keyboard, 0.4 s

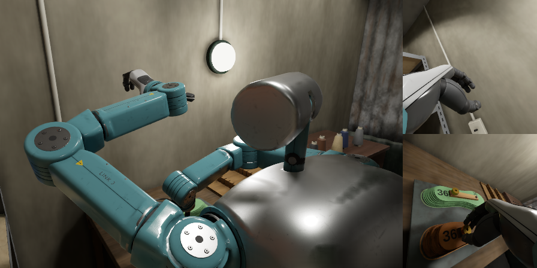R -55 539 736, 1 100 0, 11 0 99, 18, tips 10 29 124, 24 63 125, 6 61 126. L -202 143 845, -48 55 69, 50 81 -30, 31, tips 15 -24 125, 24 -70 125, 6 -70 125. Base. Camera 614, 0 30 95, 100 0 0

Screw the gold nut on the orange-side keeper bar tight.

R> z9 thumb 1 -5 0 index 0 5 0 middle 0 10 0
